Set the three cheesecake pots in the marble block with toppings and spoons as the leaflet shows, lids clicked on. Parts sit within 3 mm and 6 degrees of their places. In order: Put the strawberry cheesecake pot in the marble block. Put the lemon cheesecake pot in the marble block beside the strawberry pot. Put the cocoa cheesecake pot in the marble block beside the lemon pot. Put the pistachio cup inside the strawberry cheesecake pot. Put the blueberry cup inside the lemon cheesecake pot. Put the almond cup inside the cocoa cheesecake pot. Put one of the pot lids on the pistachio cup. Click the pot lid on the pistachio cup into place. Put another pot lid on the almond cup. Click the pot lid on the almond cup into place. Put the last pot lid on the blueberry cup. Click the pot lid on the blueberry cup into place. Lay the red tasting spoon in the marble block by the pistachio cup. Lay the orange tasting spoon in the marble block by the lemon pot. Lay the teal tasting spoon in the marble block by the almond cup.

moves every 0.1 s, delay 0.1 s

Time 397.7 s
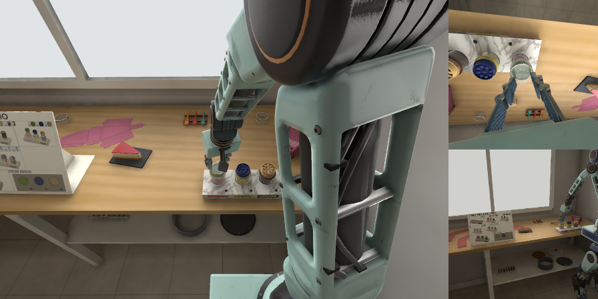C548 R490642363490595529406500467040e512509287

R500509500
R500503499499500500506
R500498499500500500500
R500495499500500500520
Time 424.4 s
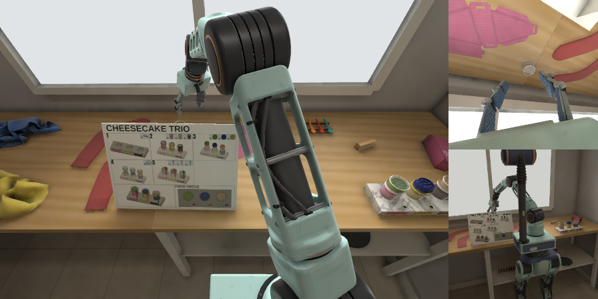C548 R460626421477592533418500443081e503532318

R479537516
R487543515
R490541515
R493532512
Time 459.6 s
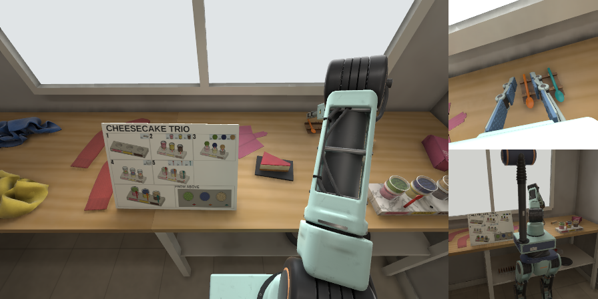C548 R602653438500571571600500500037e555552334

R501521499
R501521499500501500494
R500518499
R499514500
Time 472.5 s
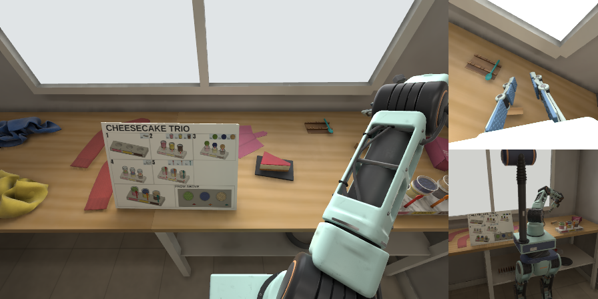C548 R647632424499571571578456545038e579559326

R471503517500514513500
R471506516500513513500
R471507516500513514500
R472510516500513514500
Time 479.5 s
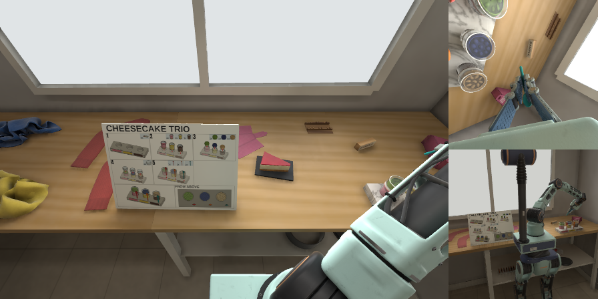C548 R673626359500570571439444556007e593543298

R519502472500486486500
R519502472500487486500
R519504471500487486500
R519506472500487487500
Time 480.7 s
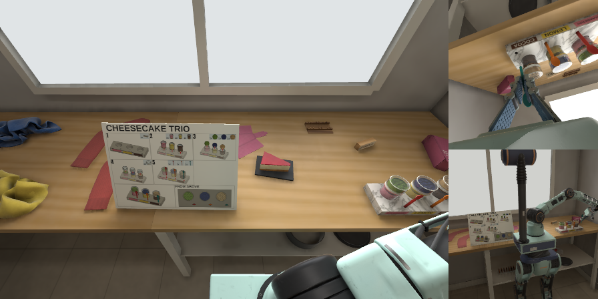C548 R694641327499570571400498501007e612562280

R501515500
R500508501
hold
hold
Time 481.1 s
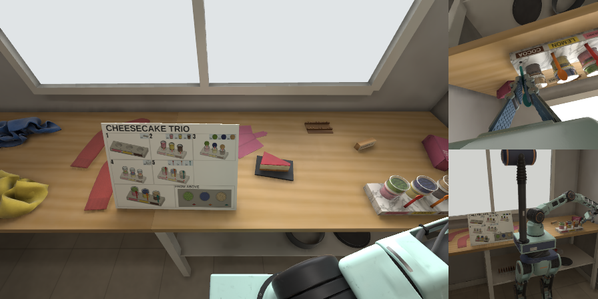C548 R695648326499570571400499499007e613566279

hold
hold
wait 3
R499505501500500499500
R498511502
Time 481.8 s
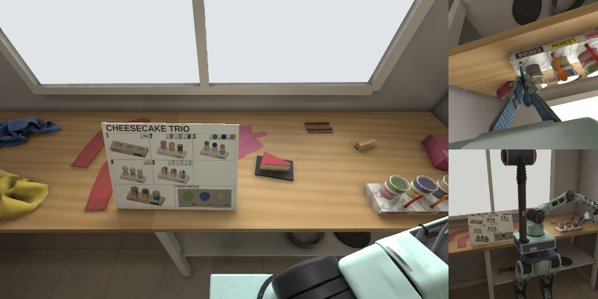C548 R694648327499570571400499500007e613566280

R498514502
R500514500499500500500
R500513499
R500512500
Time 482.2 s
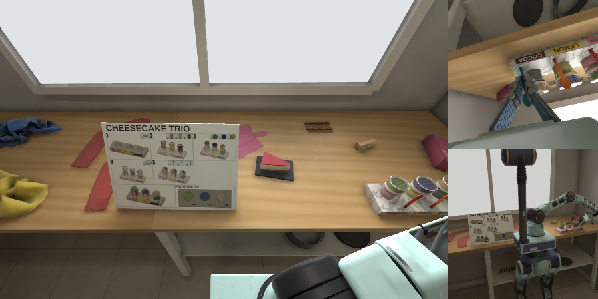C548 R694654327500571571400500499007e614568280

R500509500
R501504500
R500501500
R500501500500500500506
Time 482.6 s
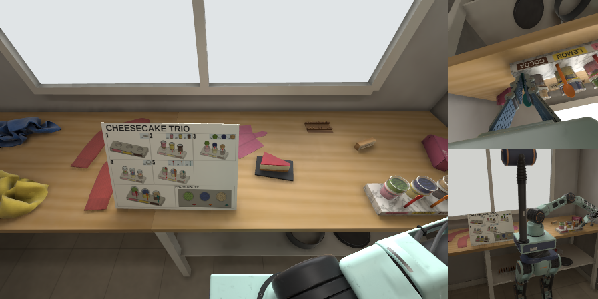C548 R694657327500571570400500499007e614570280

hold
hold
hold
R500499500500500500509
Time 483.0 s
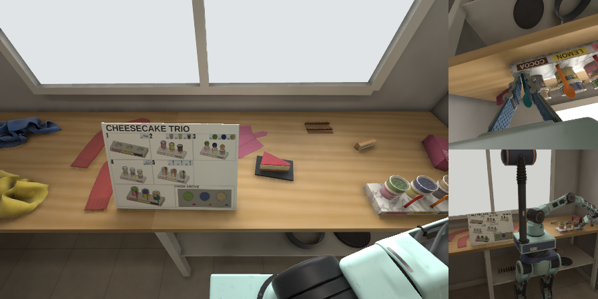C548 R694658327500571570400500499013e614571280

hold
R500500500
hold
hold
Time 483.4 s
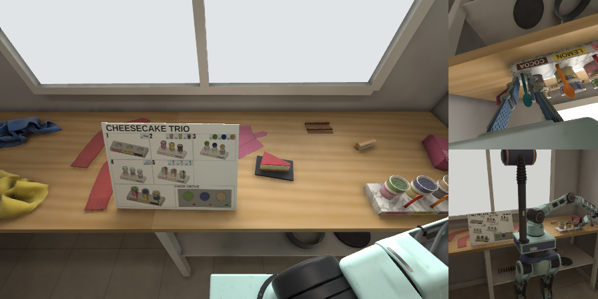C548 R694657327500571570400500499022e614570280

hold
hold
hold
hold
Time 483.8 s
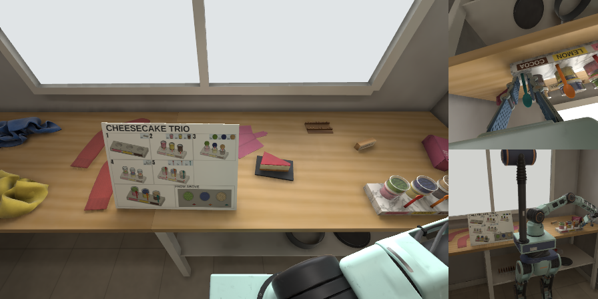C548 R694658327500571570400500499022e614571280

R500494494
R500487488
R500477483
R500470482e496483495
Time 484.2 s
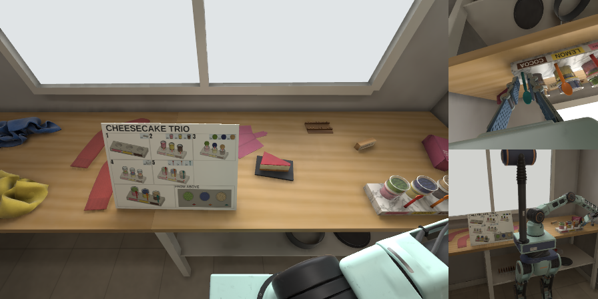C548 R694655325500571571400500499022e614568279

R500461486e494480497
R499457493500499500540e493479498
R500458497500499500540
R500463500500500500540
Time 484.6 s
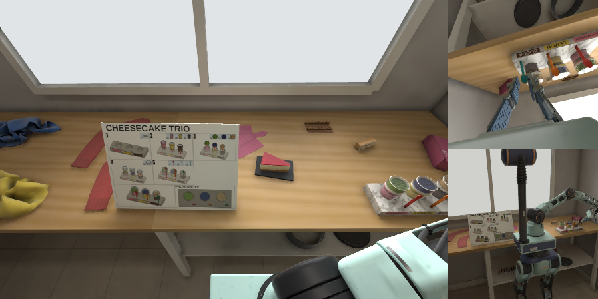C548 R694639319500571571400501499023e611560277

R500472500500500500538
R500479500
R500488500
R501493500
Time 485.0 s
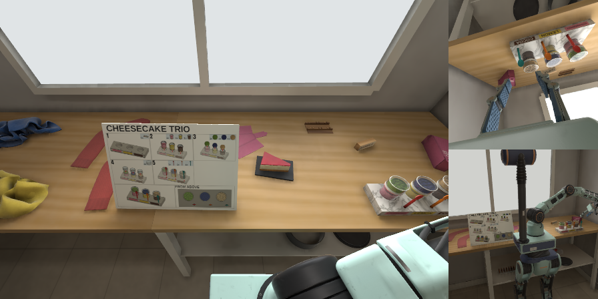C548 R694626319500571570400501499070e609554277

R500497500
R500499500
hold
hold
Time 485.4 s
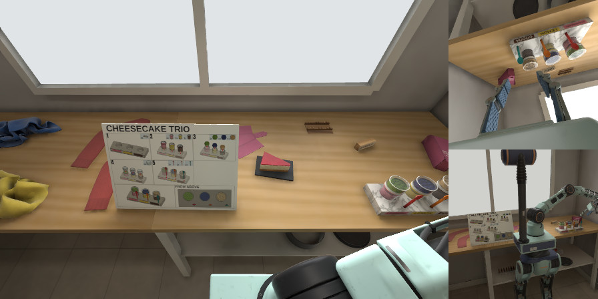C548 R694624319500571570400501499070e609553276

hold
hold
hold
hold
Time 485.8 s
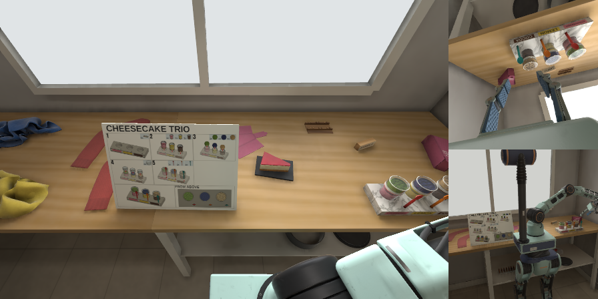C548 R694624319500571571400501499070e609554276

hold
hold
hold
hold
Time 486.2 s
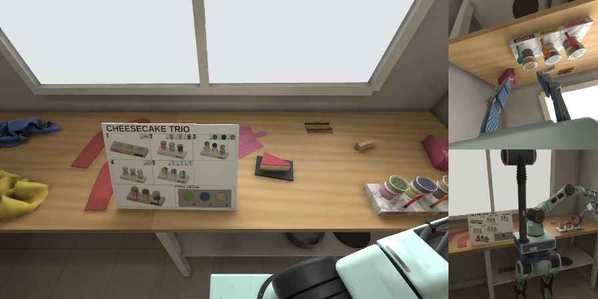C548 R694624319500571571400501499070e609554276

done
